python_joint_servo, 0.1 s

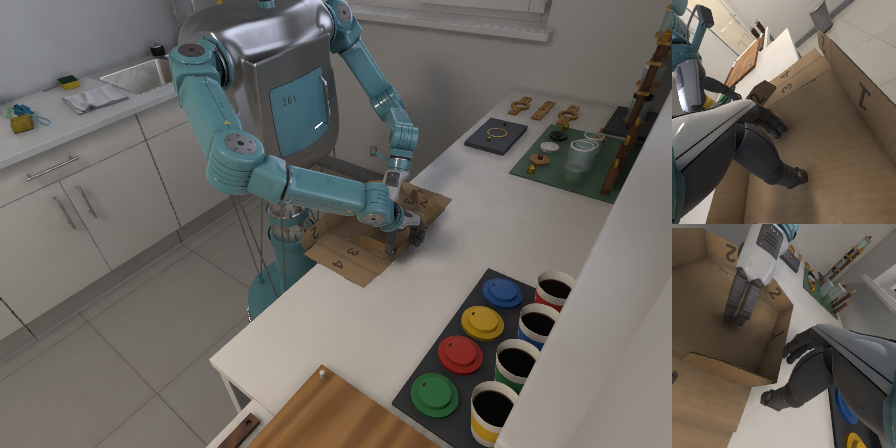R joints 80 30 -105 75 111 -35 -48, 516 -93 48, 0 0 -100, 23 97 0, 60, tips 15 9 125, 21 84 125, 4 84 125. L joints 30 21 -50 100 45 -65 -22, 399 17 16, 0 0 -100, -33 95 0, 66, tips 15 -7 125, 21 -89 125, 4 -87 125. Torso joints 329. Base. Camera 902 -749 743, -52 57 -63, 77 63 -7
right.servo_j([1.398, 0.526, -1.826, 1.313, 1.940, -0.605, -0.843])
right.gripper.move(0.060)
right.move_thumb(0.015, 0.009, 0.125)
right.move_index(0.021, 0.084, 0.125)
right.move_middle(0.004, 0.084, 0.125)
left.servo_j([0.520, 0.363, -0.868, 1.748, 0.781, -1.129, -0.388])
left.gripper.move(0.066)
left.move_thumb(0.015, -0.007, 0.125)
left.move_index(0.021, -0.089, 0.125)
left.move_middle(0.004, -0.087, 0.125)
torso.move(0.329)
base.move(0.000, 0.000, 0.000)

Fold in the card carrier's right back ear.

right.servo_j([1.468, 0.576, -1.867, 1.439, 1.893, -0.588, -0.733])
left.servo_j([0.506, 0.370, -0.867, 1.724, 0.792, -1.098, -0.415])
left.gripper.move(0.068)
left.move_thumb(0.015, -0.006, 0.124)
left.move_index(0.021, -0.088, 0.125)
left.move_middle(0.004, -0.089, 0.125)
torso.move(0.328)
